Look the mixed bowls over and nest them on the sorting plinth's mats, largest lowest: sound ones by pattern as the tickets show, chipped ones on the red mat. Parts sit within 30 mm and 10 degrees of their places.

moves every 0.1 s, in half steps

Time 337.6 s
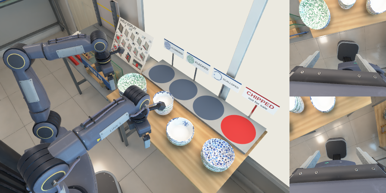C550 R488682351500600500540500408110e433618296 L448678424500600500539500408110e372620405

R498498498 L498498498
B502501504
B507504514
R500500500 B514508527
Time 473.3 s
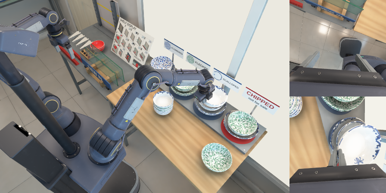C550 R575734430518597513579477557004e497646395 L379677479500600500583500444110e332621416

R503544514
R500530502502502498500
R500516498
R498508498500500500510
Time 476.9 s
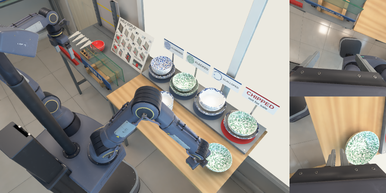C550 R555747343516598511579480558013e496630352 L379677479500600500583500444110e332621416

hold
hold
hold
hold
R518498499
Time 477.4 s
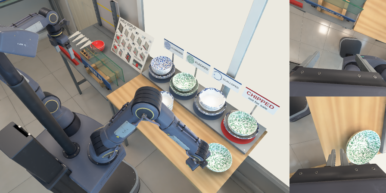C550 R555747343516598511579481558013e496631351 L379677479500600500583500444110e332621416

R538500499500498502500
R551512501
R551526503
R535536504
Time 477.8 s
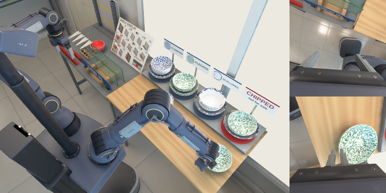C550 R566751343515598511579482558013e504637354 L379677479500600500583500444110e332621416

R517538505
R507530503
R502522502
R500512500
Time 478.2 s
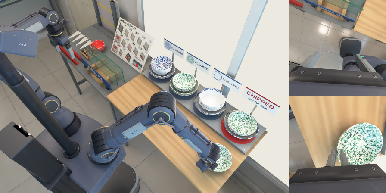C550 R567758344515598511579482558013e509642354 L379677479500600500583500444110e332621416

R498504500
R498500500
hold
R498498498500500500487
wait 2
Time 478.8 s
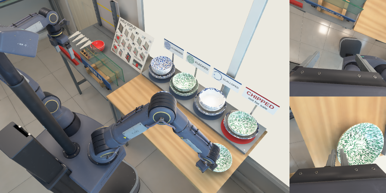C550 R567758344515598511579481558013e509642354 L379677479500600500583500444110e332621416

hold
hold
hold
hold
R500486498504500497500
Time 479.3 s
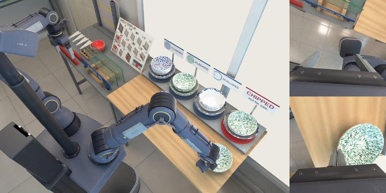C550 R567758344515598511579481559003e509642354 L379677479500600500583500444110e332621416

R500472498505500495500
R500450500503500493500
R498432500503500493500e464464501
R498434500e465468500
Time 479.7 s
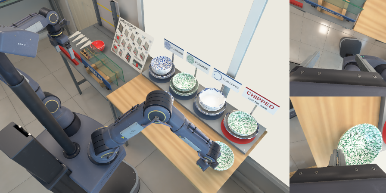C550 R567749344517598513578478558003e504637354 L379677479500600500583500444110e332621416

R498448500
R498468498
hold
R500496500
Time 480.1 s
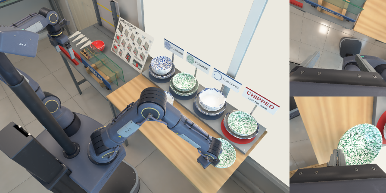C550 R567743344518598513578478558003e500634353 L379677479500600500583500444110e332621416

hold
R498492500
R496474503
R496454509
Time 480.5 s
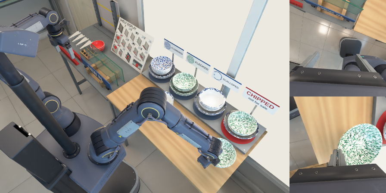C550 R567741344517598513578478558003e499633353 L379677479500600500583500444110e332621416

R492440532
R486436557
R481446583
R477456596
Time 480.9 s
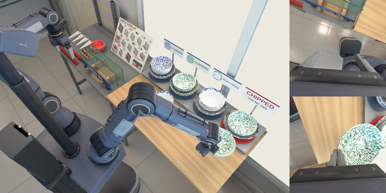C550 R565729356518598513578478558003e490627354 L379677479500600500583500444110e332621416

R476470600
R476478602
R476484604e484494533
R476486602502502500500e487498539
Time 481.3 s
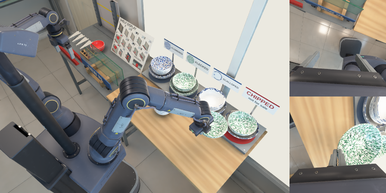C550 R561725375518598513578478558003e485624359 L379677479500600500583500444110e332621416

R477486606
R476488602504500497500
R476488602
R478486602502500498500
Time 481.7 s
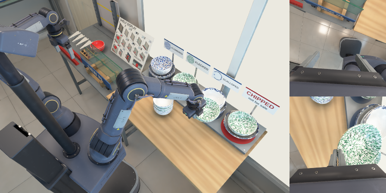C550 R555723401518597513579478557003e483625368 L379677479500600500583500444110e332621416

R476486604
R476488602
R476488604e487516563
R476486604e487518565
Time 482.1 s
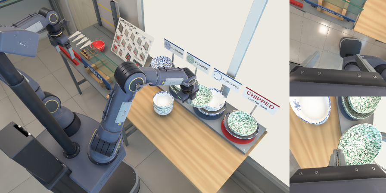C550 R550721423518598513579478557003e480627381 L379677479500600500583500444110e332621416

R478486602
R478488602
R476492604
R478498604502502498500
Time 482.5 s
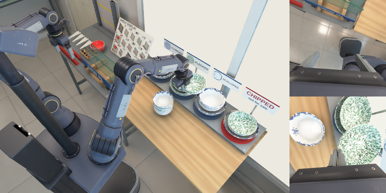C550 R546720446518598513579478557003e478632393 L379677479500600500583500444110e332621416

R479510599
R477524598
R482544582
R487560563
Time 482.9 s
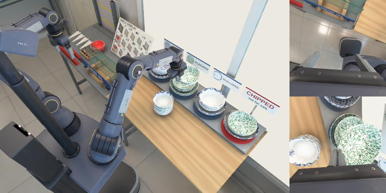C550 R542724465518598512580478556003e478643407 L379677479500600500583500444110e332621416

R492566536e504546542
R497562517e503536530
R501544504e505522517
R500530498e504514511
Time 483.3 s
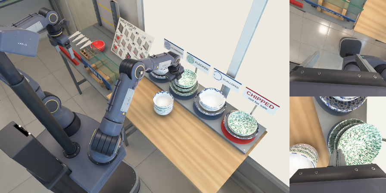C550 R540739473518598512580478556003e479651414 L379677479500600500583500444110e332621416

R500514498
R501508496500500500510
hold
R502500498
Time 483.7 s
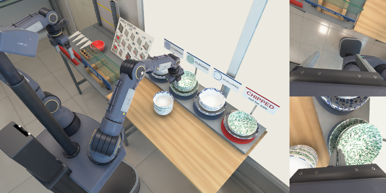C550 R540742473517598512580479557008e480652414 L378677479500600500583500444110e332621416

hold
hold
hold
R495478495
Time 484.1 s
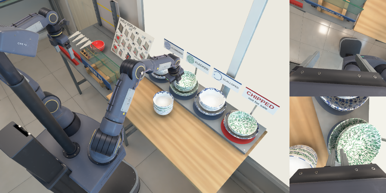C550 R540742472518598513580478556013e480652414 L379677479500600500583500444110e332621416

R488458488
R464458468
R439474446502498500500
R427484434502496498500
